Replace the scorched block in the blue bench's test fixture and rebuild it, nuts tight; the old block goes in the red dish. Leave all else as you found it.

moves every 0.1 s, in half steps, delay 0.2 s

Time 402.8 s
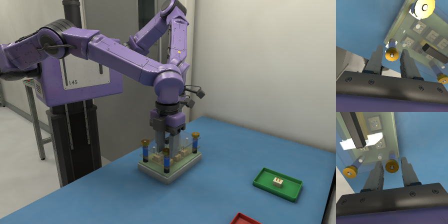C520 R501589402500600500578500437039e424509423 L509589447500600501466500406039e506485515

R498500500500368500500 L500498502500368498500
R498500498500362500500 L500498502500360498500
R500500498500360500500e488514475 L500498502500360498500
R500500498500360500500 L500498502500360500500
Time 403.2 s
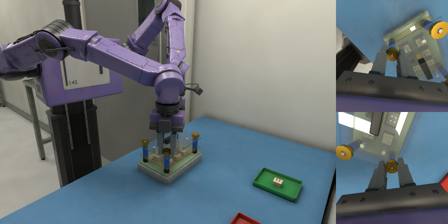C520 R501589403500600500600500493026e423509421 L509589447499600500525500403025e500481511

R500500500500360500500 L500498502502360500500
R500500500500362500500 L500498502502358500500
R500500500500360500500e491520477 L500498502502360500500
R500500500500360500500 L500498502502360500500
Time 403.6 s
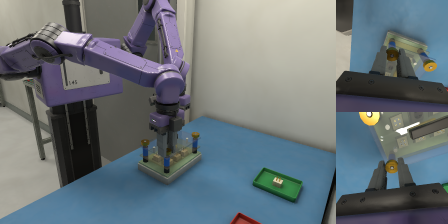C520 R501589403500600500567500574026e422512417 L509589447499600499592500460025e489476505

R500500500502360500500 L500498502502362500500
R500500500502378500513 L500498502502378500514
R500500500500460500500 L500498502502460500500
R500500500500554500500e500494504 L500500500502554500500
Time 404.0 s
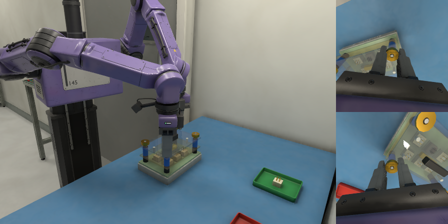C520 R501589402500600500495500600026e420515413 L509589447500600499593500537025e477474498

R502500502500616500500 L500502500500618500500
R502498502500636500500 L502500500500638500500
R500498500500640500500 L500500500500640500500
R498500500500640500500e505484516 L498500500500638500500
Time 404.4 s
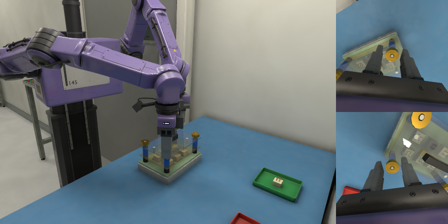C520 R501589402500600500516500599039e420515413 L509589447500600500599500516039e478474498

R500500500500640500500 L498500500500638500500
R500500500500640500500 L500498500500638500500
R502498500500640500500 L500500500500640500500
R500500500500640500500e507490518 L500500500500640500500
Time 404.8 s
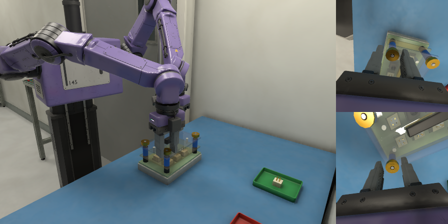C520 R501589402500600500587500549039e422512417 L508589447500600500574500433039e490476505

R500498500500640498500 L500500500500638500500
R498500500500622498460 L500500500500622500461
R500500500500540500500 L500500500500538500500
R500500500500446500500 L500500500500446500500
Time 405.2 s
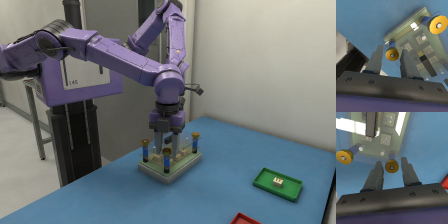C520 R501589402500600500592500462037e423509421 L508589447500600501494501400039e502481512

R500500500500382500500 L500500502500382500500
R500500500500362500500e490514473 L500500500500362500500
R500500500500360500500 L500500502500358500500
R500500500500360500500 L500500502500358498500
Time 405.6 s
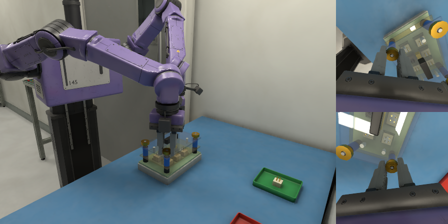C520 R501589403500600500600500493025e423509421 L509589447499600500525500403026e500481511

R500500500500360500500 L500500502500360498500
R500500500500360500500 L500500500500360500500
R500500500500360500500e493520480 L500500500502360500500
R500500500500360500500 L500500502502360500500
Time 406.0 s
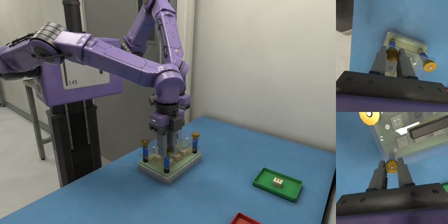C520 R501589403500600500567500574025e422511416 L509589447500600499592500460025e489475505

R500500500500362500500 L500500502502362500500
R500500500500378500514 L500500500500378500514
R500500500500460500500e498508494 L500500500500460500500
R500500500500554500500 L500500500500554500500
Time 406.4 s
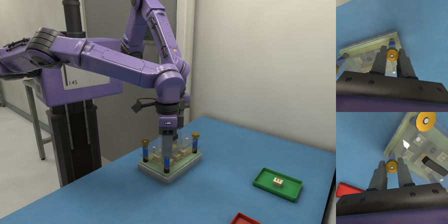C520 R501589402500600500485500599025e420515413 L509589447500600500588500547025e477474498

R500500502500618500500 L500500502500618500500
R502500502500636500500e507484516 L502500502500638500500
R500498502500640500500 L502498502500640498500
R500498500502640500500 L500498500500640498500
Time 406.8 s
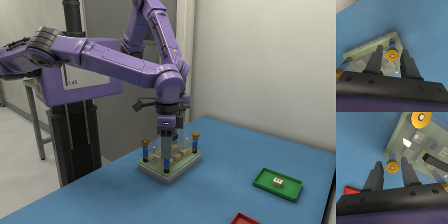C520 R501589402500600500517500599039e420514413 L509589447499600500599501517039e479474499

R500500500502640500500 L498500498500640500500
R500500498500638500500e507488518 L498500500500638500500
R500500500500638500500 L500500500500638500500
R500500500500640500500 L500500500500638500500
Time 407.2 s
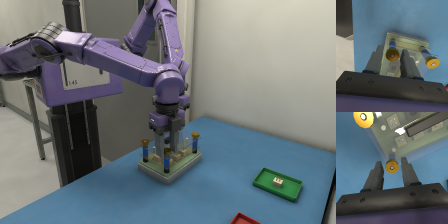C520 R501589403500600500588500548039e422511417 L508589447500600500574500432039e490476506

R498498500500640500500 L500500500500638500500
R500498500500624500461 L500500500500622500461
R500498500500540500500e500498502 L500500500500540500500
R500500500500446500500 L500500500500446500500
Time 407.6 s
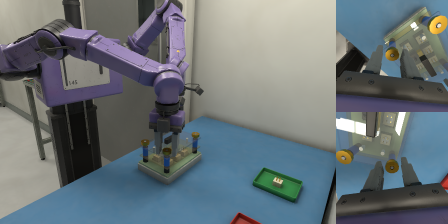C520 R501589402500600500593500462037e423509421 L508589447500600500494500400039e502481512

R500500500500382500500 L500500500500382500500
R500500500500362500500 L500500500500362500500
R500500500500360500500 L500500502500358500500
R500500500500360500500e490516473 L500500502500360498500
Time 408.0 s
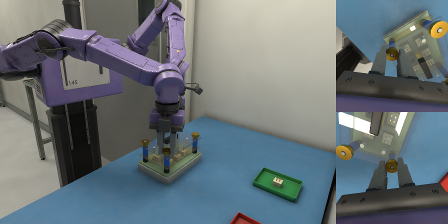C520 R501589403500600500600500493025e423509421 L508589447499600500525500403026e501481512

R500500500500360500500 L500500502502360498500
R500500500500360500500 L500500502502360500500
R500500500500360500500 L500500502502360500500
R500500500500360500500 L500500502502362500500
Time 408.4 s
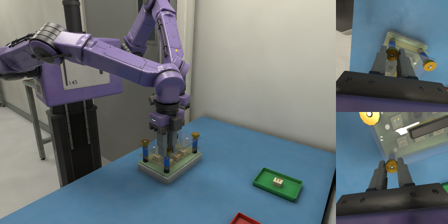C520 R501589402500600500567500574025e421512416 L509589447500600499592500460025e489476505

R500500500500360500500e493522482 L500500502502362500500
R500500500500378500514 L500500502502378500514
R500500500500460500500 L500500502502460500500
R500500502500554500500 L500500502500554500500
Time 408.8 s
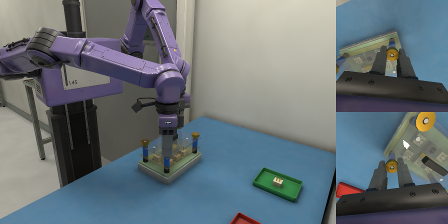C520 R501589402500600500484500599026e420515413 L509589447500600499588500547025e477474498

R500500502500618500500e507484512 L500500502500618500500
R502500502500638500500 L500500502500638500500
R500500500500640500500 L500500500500640500500
R500500498500640500500e507488516 L500500498500638500500
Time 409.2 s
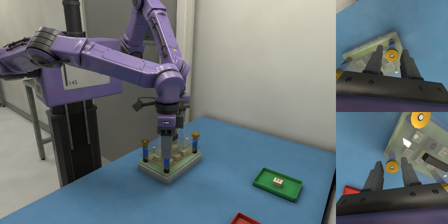C520 R501589403500600500516500599039e420514413 L509589448500600500599500516039e479474499

R500500500500640500500 L500500498500638500500
R500500500500640500500 L500500500500640500500
R500498500500638500500 L500500500500640500500
R500500500500638500500 L500498500500638500500
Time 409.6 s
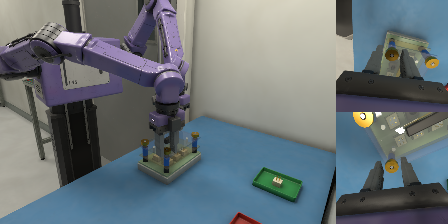C520 R501589402500600500588500548039e422512417 L509589447500600500574500433039e490476506

R500498500500638500500 L500500500500638500500
R500500500500632500500e505492518 L500500500500630500500
R500498500500590498500 L500500500498588500500
R498500500500542500500 L500500500498542500500
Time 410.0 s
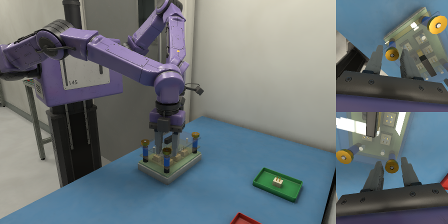C520 R501589402500600500593500462039e424509421 L509589447500600501494501400039e502481512

R498500500
hold
R500500500500500500500
R500500500
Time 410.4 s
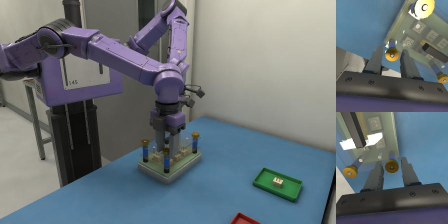C520 R501589402500600500578500437039e424508423 L509589447500600500465500406039e506485516

R500500500500492500461 L500500500500490500461
R498500500500450500500 L500498500500450500500
R500500500500402500500 L498498500500404500500
R500500500500372500500 L500498502502372500500
R500500500500362500500 L500498502502362500500
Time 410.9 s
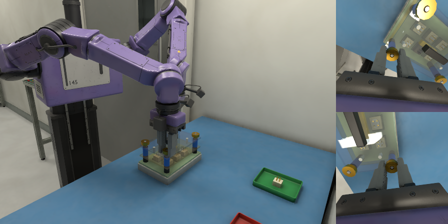C520 R501589403500600500584500445025e424508422 L509589447500600500475500403025e505484515

R500500500500360500500e490514475 L500498502502360500500
R500500500500360500500 L500498502500360500500
R500500500500360500500 L500498502502360500500
R500500500500362500500 L500498502502360500500
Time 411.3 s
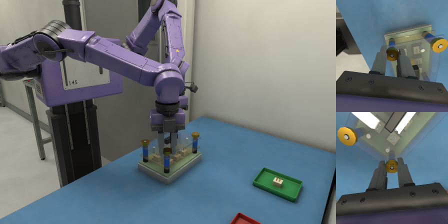C520 R501589403500600500596500527025e422510419 L509589447500600500556500417025e495478508

R500500500500362500500e491520477 L500498502502360500500
R500500500500360500500 L500498502500360500500
R500500500500360500500 L500498502500360500500
R500500500500376500514 L500498502500376500514
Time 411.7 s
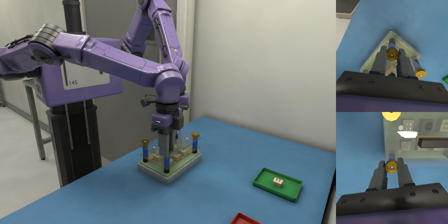C520 R501589403500600500539500592025e421513415 L509589447500600499600500492025e483475501

R500500500500460500500 L500498502500460500500
R500500502500554500500e502496504 L500500500500554500500
R502500502500618500500 L500502500500618502500
R502500502500636500500 L500500500500638500500
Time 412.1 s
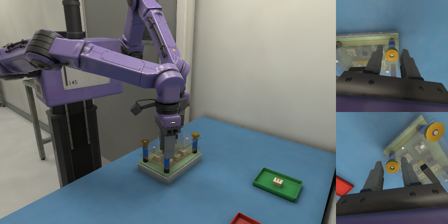C520 R501589402500600500470500596039e420516412 L509588447501600500581500559039e474474496

R500500500500640500500 L500500500500640500500
R498498500500640500500e507484516 L498500500500640500500
R498498500500640500500 L498500500500638500500
R500500498500640500500 L500498500500638500500
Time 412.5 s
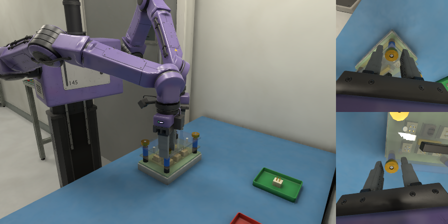C520 R502589403500600500548500588039e421513415 L509589447500600500598500482039e484475502

R500500500500640500500 L502500500500638500500
R500500500500640500500 L502500500500638500500
R500498500500638500500e507490520 L500500502500638500500
R500500500500622498461 L500500500498622500461
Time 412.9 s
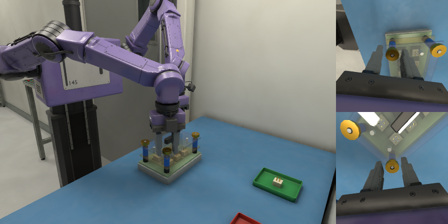C520 R501589402500600500599500517039e423510419 L508589447499600500548501412039e496478509

R500498500500540498500 L500500500498540500500
R500500500500446500500 L498500500500446500500
R500500500500382500500 L498500502500382498500
R500500500500364500500 L498500502500362500500
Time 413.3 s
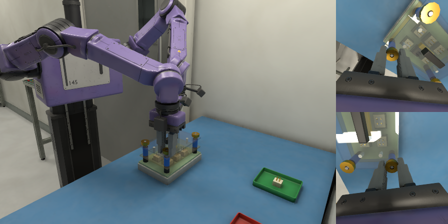C520 R501589402500600500586500449026e424508422 L509589447499600500480500402026e505484515

R500500500500360500500e490516473 L498500502500358500500
R500500500500360500500 L500500502502358500500
R500500500500360500500 L500500502502358500500
R500500500500360500500 L500500502502358500500
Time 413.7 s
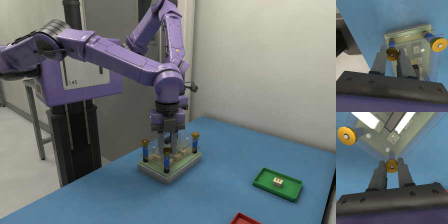C520 R501589402500600500596500527026e422510419 L509589447500600499555500417025e495478509

R498500500500360500500e493520478 L500500502500358500500
R498500500500360500500 L500500502500358500500
R498500500500362500500 L500500502500358500500
R498500500500378500513 L500500502500376500514
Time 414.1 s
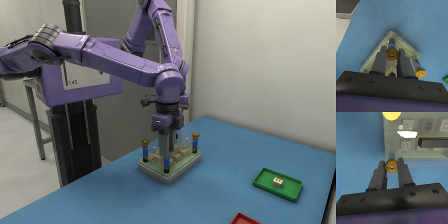C520 R502588402500600500539500592026e421513415 L509588447500600499600500492025e483474502

R498500500500460502500e498510496 L500500502500460500500
R500500500500554500500 L500500500500554500500
R502500502500618500500 L500500500500616500500
R502500502500636500500 L502500500500636500500e554504531
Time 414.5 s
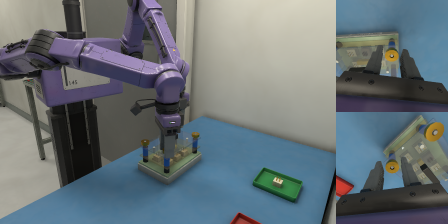C520 R501588402500600500471500596039e420516412 L508588447501600500581500559039e474474496

R500500502500638500500 L502498500500640500500
R500498500500640500500e507486516 L500498500500640500500
R500500500500640500500 L498500500500640500500
R500500498500640500500 L500500500500638500500
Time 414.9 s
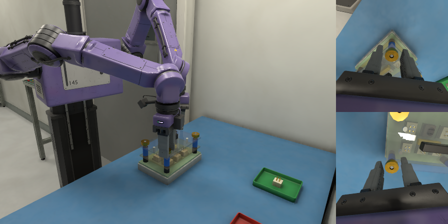C520 R501589403500600500548500588039e421513415 L509589448500600500598500483039e484475502

R500500500500640500500 L500500500500638500500
R500498500500640500500 L500500500500638500500
R500498500500638500500e509490523 L498500500500638500500
R500500500500622500461 L500500500500622500461
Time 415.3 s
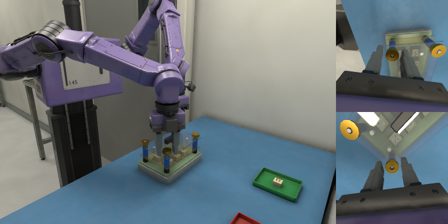C520 R501589402500600500599500517039e422510419 L509588447499600500548500412039e496478509

R500500500500540500500 L500500500500540500500
R500500500500446500500 L500500502500446500500
R500500500500382500500 L500500500500382500500
R500500500500362500500e490514473 L500500500500362500500
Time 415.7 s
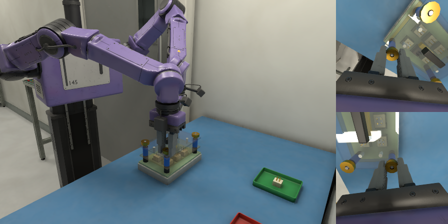C520 R501589402500600500586500449025e424508422 L508588447499600500479500402026e504483514

R500500500500360500500 L500500502500358498500
R500500500500360500500 L500500502502358498500
R500500500500360500500 L500500502502360500500
R500500500500362500500e491518477 L500500502500360500500
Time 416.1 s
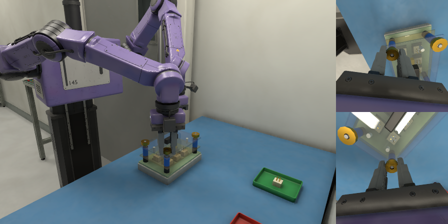C520 R501588402500600500596500527025e422510418 L508588447499600500556500417026e494477508

R500500500500362500500 L500500502500360500500
R500500500500360500500 L500500502502360500500
R498500500500360500500 L500500502502360500500
R498500500500376500514e495518484 L500500502502376500513
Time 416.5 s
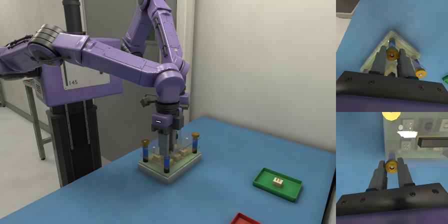C520 R501588402500600500539500592025e421513414 L509588447500600499600500493026e483474501

R498500500500460500500 L500500502500460500500
R500500502500554500500 L500500500500554500500
R502500502500618500500e505486512 L500500500500618500500
R504498502500636500500 L502500502500638500500
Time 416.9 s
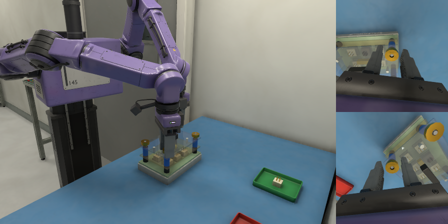C520 R501588402500600500470500596039e420516412 L509588447500600500581500559039e474474496

R502498500500640500500 L500500502500640500500
R498498498500640500500 L498500500500640500500
R498500500500640500500e507486518 L498500500500638500500
R500500500500640500500 L500498500500638500500
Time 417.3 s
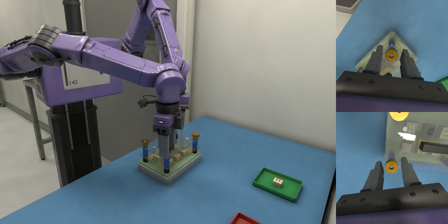C520 R502588403500600500548500588039e421513415 L509588447500600500598500482039e484474502

R500500502502640500500 L500500500500638500500
R500498500500640500500 L500500500500638500500
R500500500500638500500 L500500500500638500500
R500500500500630500500e507492518 L500500500498630500500
